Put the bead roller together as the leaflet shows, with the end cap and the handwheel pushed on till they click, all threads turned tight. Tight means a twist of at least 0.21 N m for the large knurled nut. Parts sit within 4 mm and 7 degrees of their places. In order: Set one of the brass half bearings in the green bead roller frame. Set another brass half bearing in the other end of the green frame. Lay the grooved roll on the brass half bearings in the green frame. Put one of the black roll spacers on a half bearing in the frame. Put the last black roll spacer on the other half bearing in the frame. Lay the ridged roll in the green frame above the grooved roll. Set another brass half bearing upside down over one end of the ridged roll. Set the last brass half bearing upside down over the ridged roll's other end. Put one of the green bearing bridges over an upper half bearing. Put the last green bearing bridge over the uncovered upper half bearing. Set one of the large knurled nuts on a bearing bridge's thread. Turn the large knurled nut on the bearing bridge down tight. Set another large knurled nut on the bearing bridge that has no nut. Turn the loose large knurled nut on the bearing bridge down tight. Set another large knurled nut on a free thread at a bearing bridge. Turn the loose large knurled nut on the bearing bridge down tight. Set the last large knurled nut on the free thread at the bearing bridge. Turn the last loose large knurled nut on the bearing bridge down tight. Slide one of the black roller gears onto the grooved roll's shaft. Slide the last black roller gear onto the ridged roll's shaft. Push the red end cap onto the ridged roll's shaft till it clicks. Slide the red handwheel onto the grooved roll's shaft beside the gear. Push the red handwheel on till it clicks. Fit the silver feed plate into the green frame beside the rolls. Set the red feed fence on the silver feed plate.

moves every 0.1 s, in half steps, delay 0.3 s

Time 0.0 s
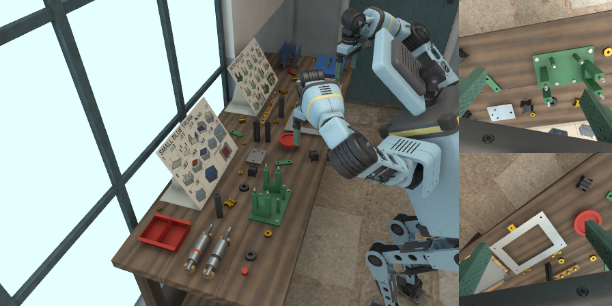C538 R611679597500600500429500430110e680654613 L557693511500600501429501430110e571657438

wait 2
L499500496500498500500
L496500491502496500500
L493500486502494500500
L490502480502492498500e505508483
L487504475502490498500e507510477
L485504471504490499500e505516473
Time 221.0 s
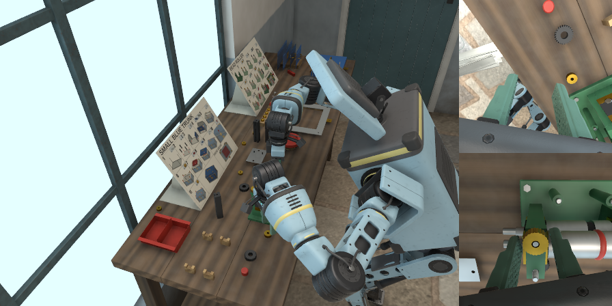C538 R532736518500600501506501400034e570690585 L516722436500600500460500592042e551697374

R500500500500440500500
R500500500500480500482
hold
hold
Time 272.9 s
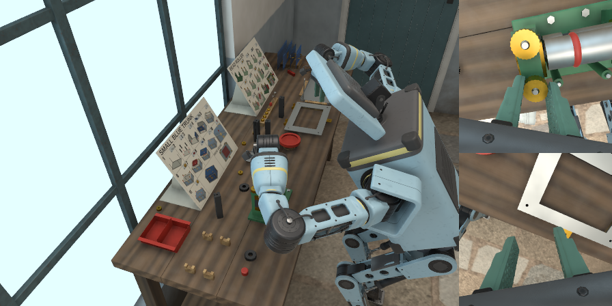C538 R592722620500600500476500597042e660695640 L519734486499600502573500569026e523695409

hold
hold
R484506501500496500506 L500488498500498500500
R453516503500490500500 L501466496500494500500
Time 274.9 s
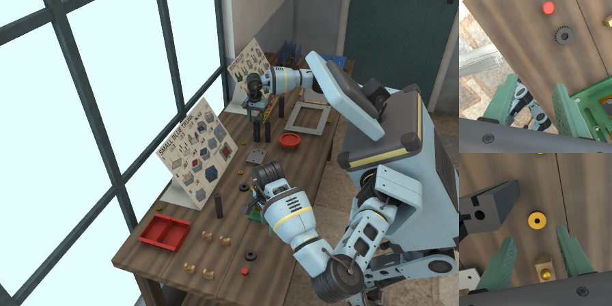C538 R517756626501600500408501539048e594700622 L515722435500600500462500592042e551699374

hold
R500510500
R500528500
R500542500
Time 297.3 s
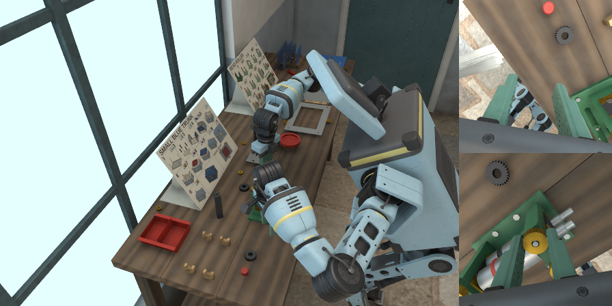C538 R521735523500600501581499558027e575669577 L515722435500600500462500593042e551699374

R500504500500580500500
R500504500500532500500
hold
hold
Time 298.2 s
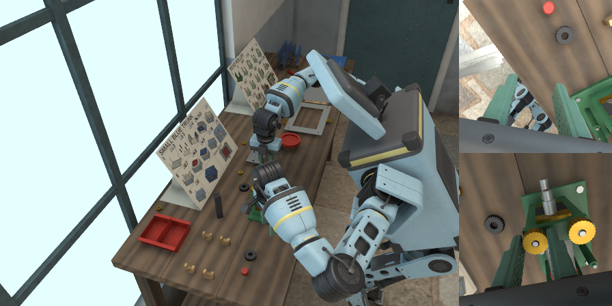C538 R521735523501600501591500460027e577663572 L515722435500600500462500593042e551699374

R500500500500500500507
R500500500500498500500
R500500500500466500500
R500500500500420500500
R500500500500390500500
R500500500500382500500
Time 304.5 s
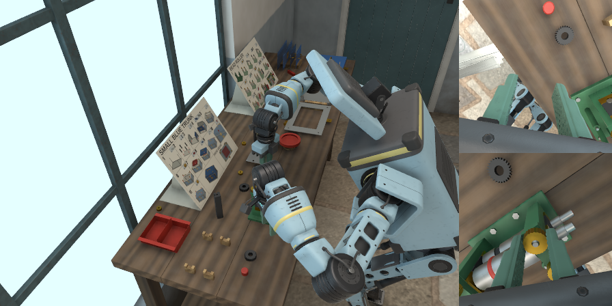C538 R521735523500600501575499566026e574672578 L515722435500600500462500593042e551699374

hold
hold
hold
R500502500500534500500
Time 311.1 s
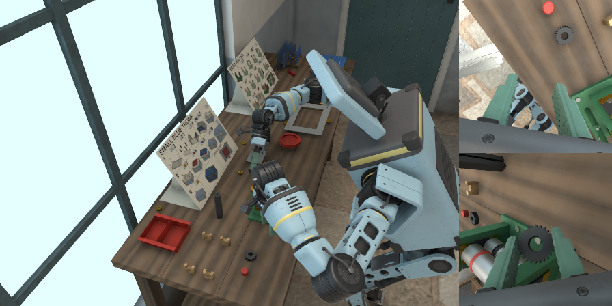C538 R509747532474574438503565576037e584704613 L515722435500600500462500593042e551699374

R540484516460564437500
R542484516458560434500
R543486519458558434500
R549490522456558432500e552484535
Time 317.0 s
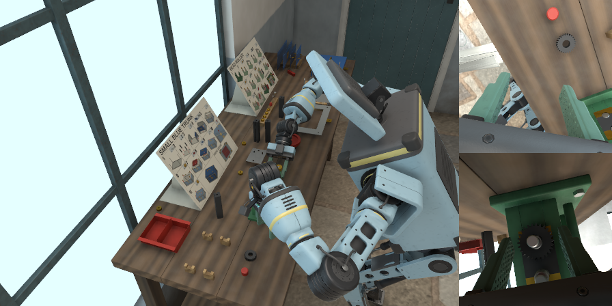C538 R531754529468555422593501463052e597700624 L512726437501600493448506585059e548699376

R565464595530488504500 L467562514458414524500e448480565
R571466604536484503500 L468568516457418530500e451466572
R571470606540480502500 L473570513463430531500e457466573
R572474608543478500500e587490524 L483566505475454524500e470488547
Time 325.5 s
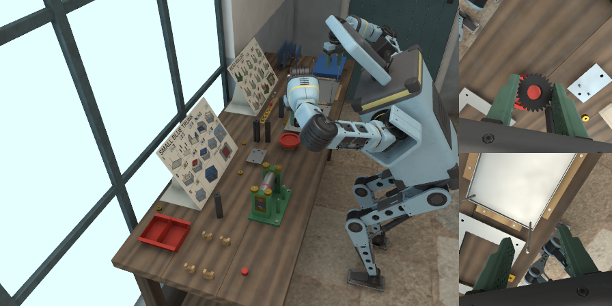C538 R627722702500600500595500531052e696695721 L559717568500600500401500488038e561676492

B501485500
B500489500
B500492500
B500495500
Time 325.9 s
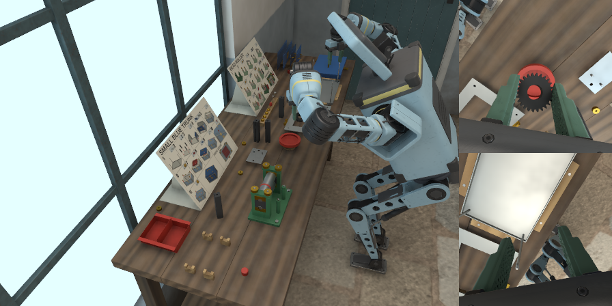C538 R631722711500600500595500531052e700695731 L563717578500600500401500489038e565676502

hold
hold
hold
hold
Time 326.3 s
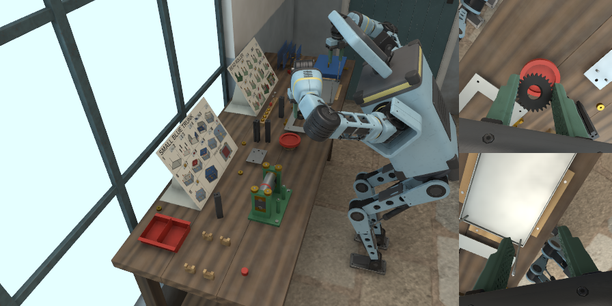C538 R632722714500600500595500531052e701695733 L564717580500600500401500489038e566676504

hold
L484512476491472506500
L467526453481444513500
L459532441476426518500
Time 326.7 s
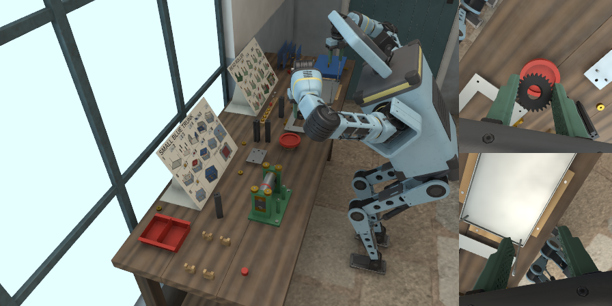C538 R632722714500600500595500531052e701695733 L564717580500600500401500489038e566676504

L461530441475416524500e507490497
L464526446475412532500e506484501
L467522451478412538500e502486509
L467522453481414543500e500490510
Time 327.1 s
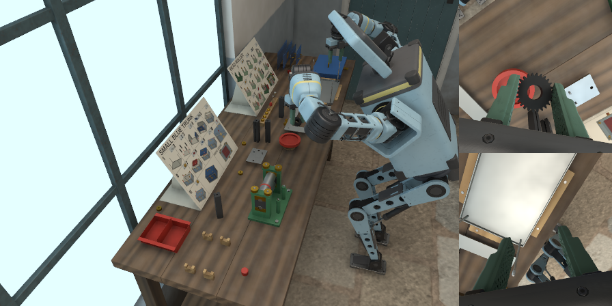C538 R632722714500600500595500531052e701695733 L557722570494599485415487449038e567676502

L467520453482416547500
L469518453484418552500
L470518455487422556500
L470520455490426561500e495498513
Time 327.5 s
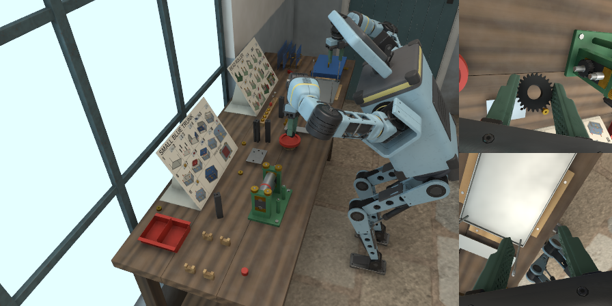C538 R632722714500600500595500531052e701695733 L549727560483591462471459414038e567673504

L469522453491428566500e495498517
L467522451492432570500
L467526453493438574500
L468534455496446573500
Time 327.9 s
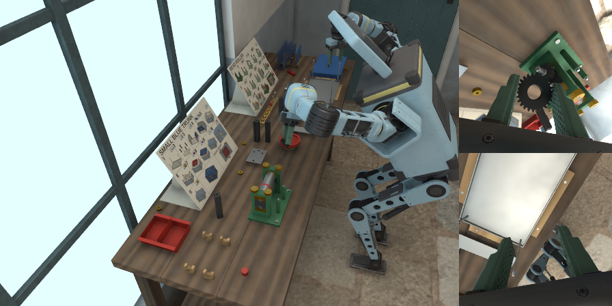C538 R632722714500600500595500531052e701695733 L543731551476579444532453418038e567673506

L472540458497454567500e485524513
L480534465499470545500e491518506
L489522475500486522500
L495512487500496508500
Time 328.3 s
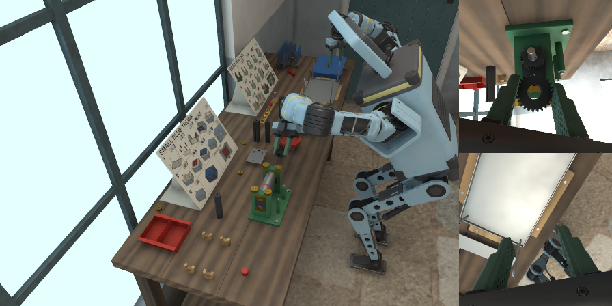C538 R632722714500600500595500531052e701695733 L535739539468559426587487452038e563678510

L499504494
L500500498
L500500500
hold
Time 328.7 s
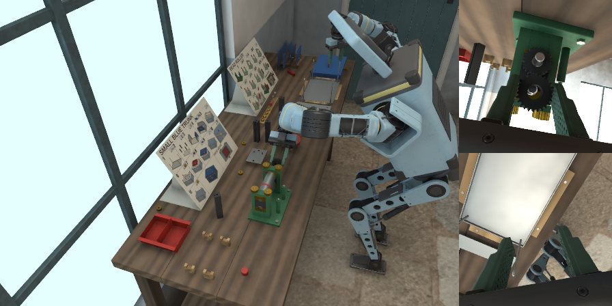C538 R632722714500600500595500531052e701695733 L533743535467554423592502461038e563680509

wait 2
L500500500
L498500498
L497502495500500498500
L497504495
L495502495
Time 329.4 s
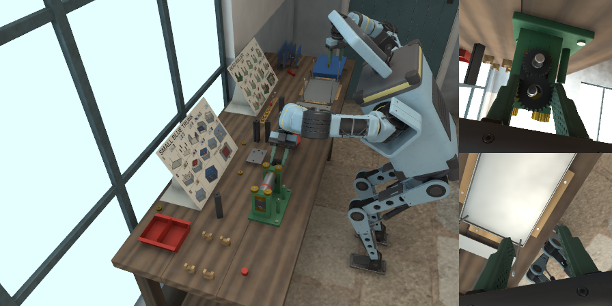C538 R632722714500600500595500531052e701695733 L533743534467554423592501461038e563680509

L496500491
L496500489
L496500489
L496500491
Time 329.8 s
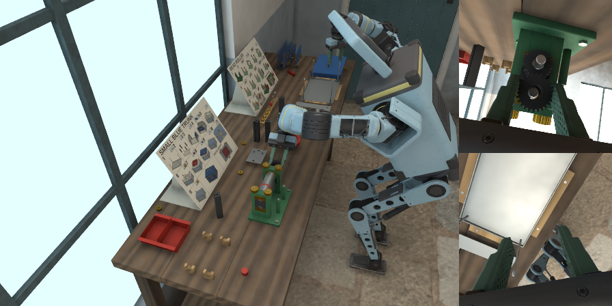C538 R632722714500600500595500531052e701695733 L532744533467554423592501461038e563680507

L496498491
L496498489
L496500489
L496500489
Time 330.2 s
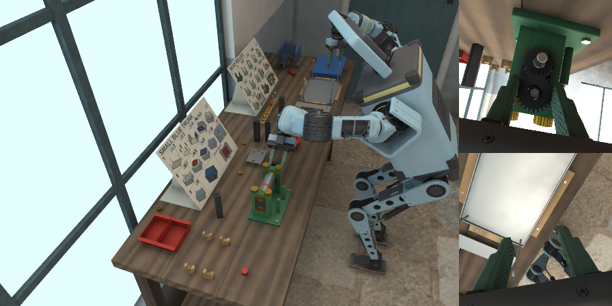C538 R632722714500600500595500531052e701695733 L531744531467554423592501461038e564681506

L496500491
L496500491
L496500489
L496500489
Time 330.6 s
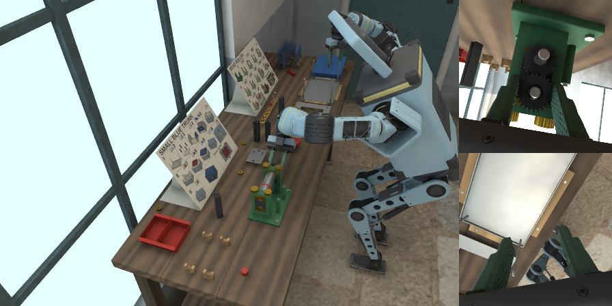C538 R632722714500600500595500531052e701695733 L530744529467554423592501461038e565681504

L496500489
L498500491
hold
L500500500
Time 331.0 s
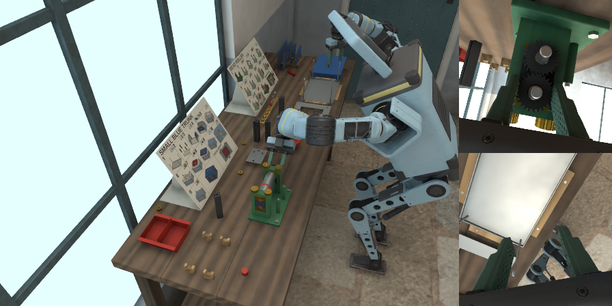C538 R632722714500600500595500531052e701695733 L529744526467554423592501461038e565681501

hold
hold
hold
hold
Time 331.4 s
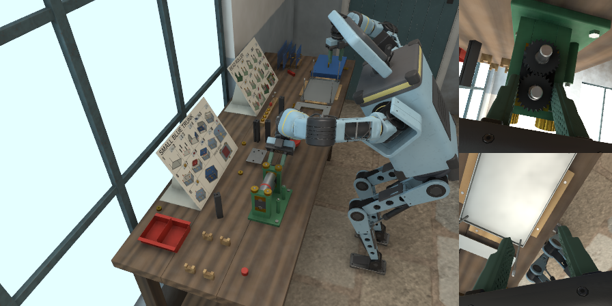C538 R632722714500600500595500531052e701695733 L529744526467554423592501461038e566682501

hold
L500500500500500500515
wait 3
L507500516
L516498540
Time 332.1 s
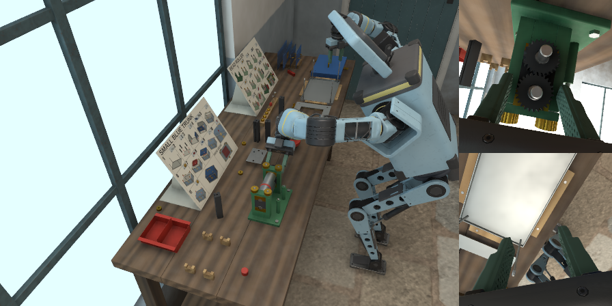C538 R632722714500600500595500531052e701695733 L529744526467554423592501461053e565682501

L521478549e490480539
L515444538e506452532
L500416512500502498491e524438505
L479402484501502496500e537440479
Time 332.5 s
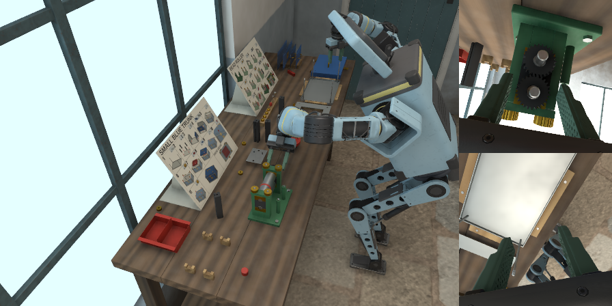C538 R632722714500600500595500531052e701695733 L531743531467554423592501461053e564681504

L454418454497512485500e539462457
L433454429491528465500e534492444
L420484419487538453500e527516438
L420502419486546446500e519528445
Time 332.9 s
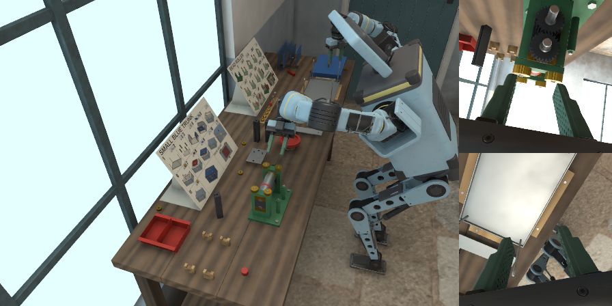C538 R632722714500600500595500531052e701695733 L528724530466555424590496457044e570668503

L424508424485550444500e513544445
L431510429482552445500e506560450
L436512430482554445500e507558456
L441510429482556445500e509548463
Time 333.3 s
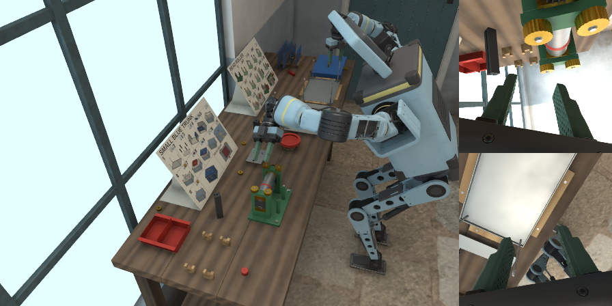C538 R632722714500600500595500531052e701695733 L513722515465561428569465437044e574672494

L449508429482558447500e513542466
L456510426482558447500e515540468
L464510424480560449500e516534471
L471510421480564449500e520530469
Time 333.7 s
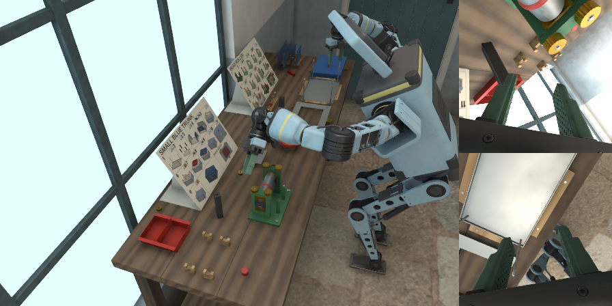C538 R632722714500600500595500531052e701695733 L498724498463567436512435425044e577685483

L477508420481564451500e522530470
L485508420481564453500e524528470
L492508419478566455500e526526471
L498508418478566457500e528526471
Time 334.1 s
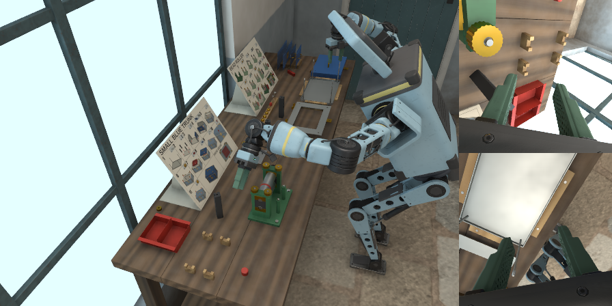C538 R632722714500600500595500531052e701695733 L491726481462573443455431442044e581692476

L502510417478568457500e528528473
L505512415480568459500
L507516414479566463500
L507518414478566465500
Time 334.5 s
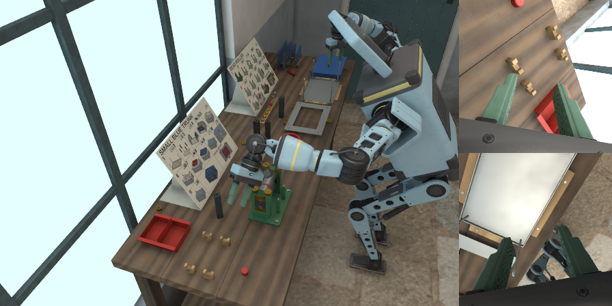C538 R632722714500600500595500531052e701695733 L490728463460577451417447485044e586697470

L507530414478568465500
L507542412480568467500
L507556414480566469500
L506580428479564473500
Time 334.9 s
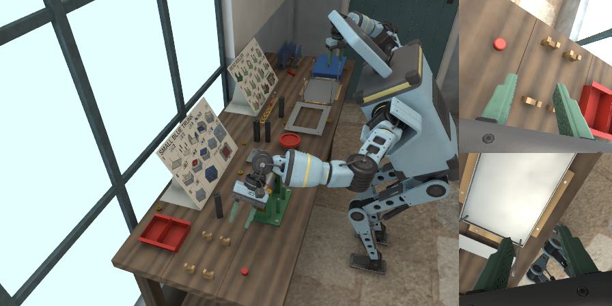C538 R632722714500600500595500531052e701695733 L492731446459581458410469529044e590700467

L504592448482556478500
L504582472489536485500
L500556492495518493500
L500528500
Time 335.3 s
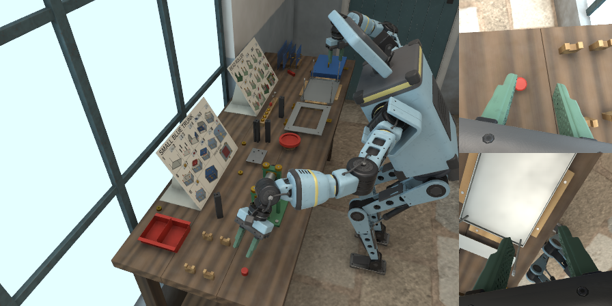C538 R632722714500600500595500531052e701695733 L493749428458584466433496574044e591704466

hold
hold
L500516500
L498532500
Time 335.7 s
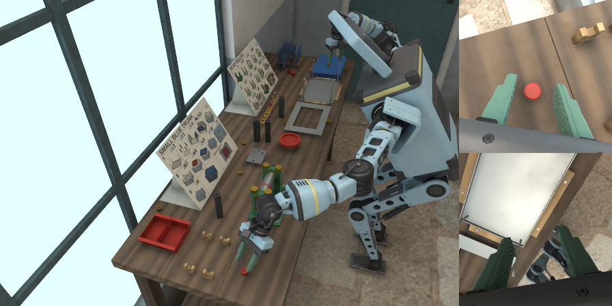C538 R632722714500600500595500531052e701695733 L493756427458585468439500580044e590705467

L498538500
L498534500
L500530500
L500524500
